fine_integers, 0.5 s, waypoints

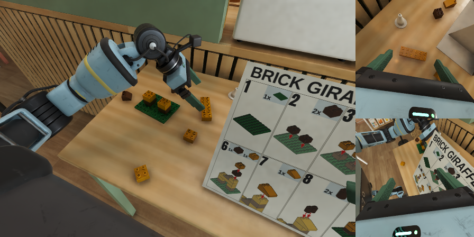R 382 -114 275, 20 79 -57, 97 -25 -1, 110. L 606 145 82, 27 -56 -78, -90 -43 -1, 110. Base. Camera 212 32 436, 59 27 -76, 42 -91 0
38213,-11387,27484,-18754,-14533,-9703,11000,60557,14461,8153,22556,-14343,8010,10994,0,0,0

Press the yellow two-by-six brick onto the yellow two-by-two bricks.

38211,-11386,27483,-18746,-14530,-9703,11000,61150,13482,7092,22318,-14680,7940,10994,17,21,-5
